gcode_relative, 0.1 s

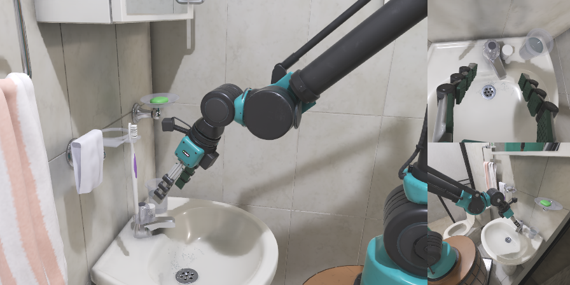R 649 228 899, 47 24 -85, 45 -89 0, 76. Camera -58 587 1288, 78 -53 -33, -56 -83 1

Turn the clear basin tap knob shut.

G91 G1 X-9.6 Y-15.7 Z3.8 A-0.6 B0.8 C2.8 S89.5
